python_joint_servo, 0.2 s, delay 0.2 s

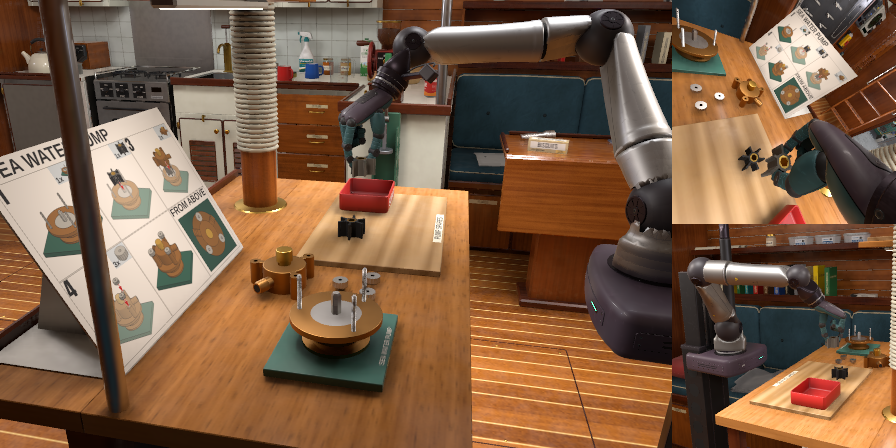R joints 65 44 77 83 -21 56 -38, 583 -74 157, 0 0 -100, 75 66 0, 11, tips 15 29 124, 15 66 125, 6 44 64, -10 42 57, -22 42 51. Torso joints 579. Base. Camera 342 964 432, 25 -90 -36, -96 -27 1
arm.servo_j([1.143, 0.772, 1.349, 1.440, -0.364, 0.971, -0.670])
arm.gripper.move(0.011)
arm.move_thumb(0.015, 0.029, 0.124)
arm.move_index(0.015, 0.066, 0.125)
arm.move_middle(0.006, 0.044, 0.064)
arm.move_ring(-0.010, 0.042, 0.057)
arm.move_little(-0.022, 0.042, 0.051)
torso.move(0.579)
base.move(0.000, 0.000, 0.000)

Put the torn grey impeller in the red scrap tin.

arm.servo_j([1.171, 0.883, 1.276, 1.231, -0.405, 1.069, -0.754])
arm.gripper.move(0.000)
arm.move_thumb(0.016, 0.037, 0.123)
arm.move_index(0.016, 0.059, 0.123)
arm.move_middle(0.006, 0.045, 0.064)
arm.move_little(-0.021, 0.041, 0.052)
